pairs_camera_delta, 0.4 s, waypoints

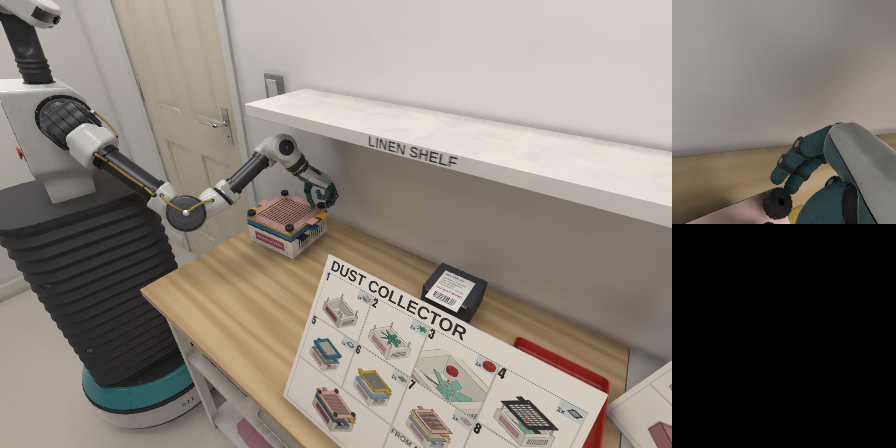R -50 -66 1067, 1 84 54, 99 -8 12, 32, tips 15 24 124, 24 70 125, 6 70 125, -9 40 64, -21 39 58. Base. Camera 647, -1 -83 -55

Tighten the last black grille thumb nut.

position x=+1 y=+0 z=-2 rotation rx=+0.0 ry=-39.7 rz=-26.1 grip=-5 thumb thumb_x=+0 thumb_y=+4 thumb_z=+0 index index_x=+0 index_y=-4 index_z=+0 middle middle_x=+0 middle_y=-5 middle_z=+0 ring ring_x=+0 ring_y=+0 ring_z=+1 little little_x=+0 little_y=+0 little_z=+1 | base forward=+0 left=+0 turn_left=+0.0
